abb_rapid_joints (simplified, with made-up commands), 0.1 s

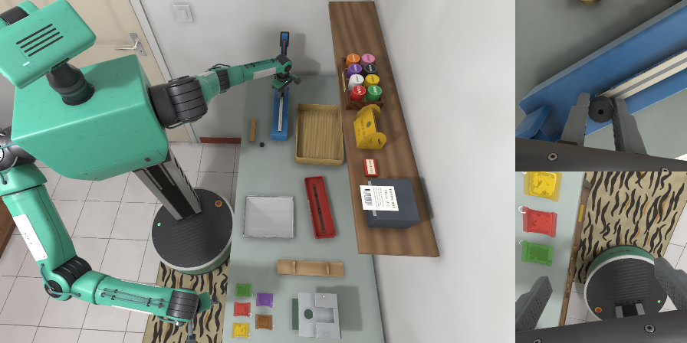R joints 50 3 -66 74 46 -95 60, 570 74 195, 0 0 -100, 0 -100 0, 110. L joints -52 18 86 55 56 -77 -77, -317 753 91, 1 0 -100, 42 -91 0, 25. Torso joints 867. Base. Camera 678 286 1229, -45 13 -88, 35 94 -4
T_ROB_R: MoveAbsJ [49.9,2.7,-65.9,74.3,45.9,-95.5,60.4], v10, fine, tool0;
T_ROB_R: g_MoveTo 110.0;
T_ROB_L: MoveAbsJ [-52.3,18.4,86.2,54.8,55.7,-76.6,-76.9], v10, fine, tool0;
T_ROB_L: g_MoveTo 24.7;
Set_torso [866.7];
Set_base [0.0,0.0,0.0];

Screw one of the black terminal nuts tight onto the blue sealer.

T_ROB_L: MoveAbsJ [-54.5,18.4,82.5,55.1,59.4,-75.0,-102.1], v150, fine, tool0;
T_ROB_L: g_MoveTo 0.1;
Set_base [-0.1,0.0,0.0];
